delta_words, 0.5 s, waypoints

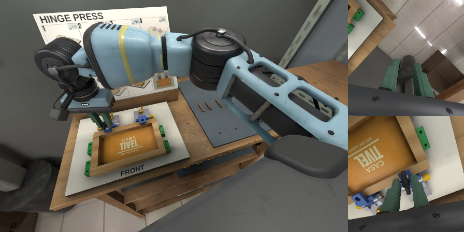R -227 332 267, 0 100 0, -100 0 -7, 20. L -397 178 33, 0 100 0, -63 0 -78, 25. Base. Head -26 48. Camera 422, 0 74 67, 100 0 0

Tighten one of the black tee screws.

R right 0 tipaway 0 close 20 L right 0 B500500500 E501500
